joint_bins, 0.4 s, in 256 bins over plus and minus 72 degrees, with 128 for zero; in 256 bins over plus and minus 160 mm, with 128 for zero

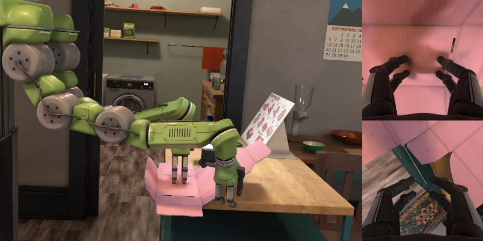R joints 12 35 35 26 63 -107 -39, 698 -212 899, 24 44 -87, 42 76 50, 29, tips 18 -23 147, 18 22 146, -18 22 146, -18 -23 147. L joints -17 10 47 52 54 -140 -20, 548 51 868, 1 -1 -100, 1 100 -1, 59, tips 18 37 147, 18 -38 147, -18 -38 147, -18 38 146. Torso joints 692. Base. Camera 458 -1463 1364, 5 98 -18, 100 -4 6

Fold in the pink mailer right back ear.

127 103 146 141 130 123 133 60 128 128 128 128 128 128 128 128 128 128 128 128 128 128 128 128 128 128 128 119 128 128 128 128 127 128 128 128 128 128 128 128 128 128 128 128
